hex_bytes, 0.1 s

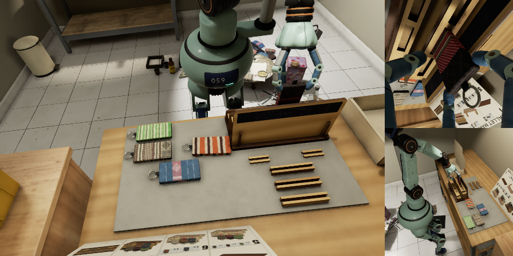R 226 410 480, -4 90 -44, 11 -43 -90, 69, tips 0 -42 147, 36 22 146, -37 21 147. Base. Camera 612, -6 76 64, 100 8 0

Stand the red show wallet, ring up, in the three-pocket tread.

8008008008008008009F48007DD7FE8288148047E9809801800800800
